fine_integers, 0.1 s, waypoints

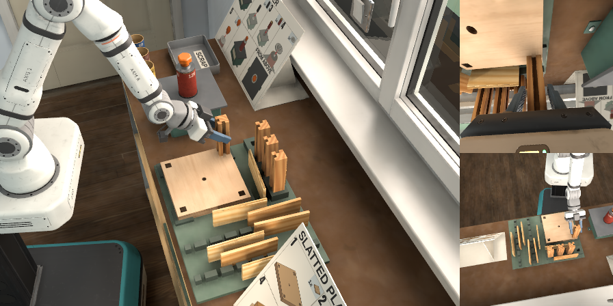R 581 93 113, 72 19 -67, -25 97 0, 44. Camera 553 -933 1138, 3 68 -73, 100 -6 -2
58052,9260,11252,-2937,22867,1343,4448

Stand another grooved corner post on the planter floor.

58025,9294,14808,-2964,22858,1379,4448
